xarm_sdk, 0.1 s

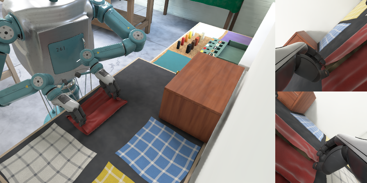R 493 -186 30, 37 5 -93, 92 12 37, 19, tips 15 29 124, 21 65 125, 4 62 125. L 469 21 31, 37 5 -93, -92 -12 -38, 17, tips 15 -32 124, 21 -65 125, 4 -63 125. Base. Camera 1003 -429 687, -48 57 -67, 73 68 6
right.set_servo_cartesian([493.4, -186.0, 30.5, 158.1, -0.3, 97.6])
right.set_gripper_position(168)
right.move_thumb(15.1, 29.5, 124.3)
right.move_index(21.3, 64.6, 124.9)
right.move_middle(4.0, 62.4, 125.3)
left.set_servo_cartesian([468.8, 21.0, 30.9, -157.8, 0.0, -82.5])
left.set_gripper_position(153)
left.move_thumb(15.4, -31.9, 123.9)
left.move_index(21.3, -65.2, 125.2)
left.move_middle(3.8, -63.2, 125.0)
base.move(0.0, 0.0, 0.0)

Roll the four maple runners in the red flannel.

right.set_servo_cartesian([493.6, -185.9, 30.7, 158.1, -0.3, 97.6])
right.set_gripper_position(244)
right.move_thumb(15.4, 24.6, 124.0)
right.move_index(21.3, 67.6, 124.9)
right.move_middle(4.1, 67.8, 125.5)
left.set_gripper_position(254)
left.move_thumb(15.4, -24.9, 123.9)
left.move_index(20.6, -69.1, 124.9)
left.move_middle(4.4, -66.9, 125.3)
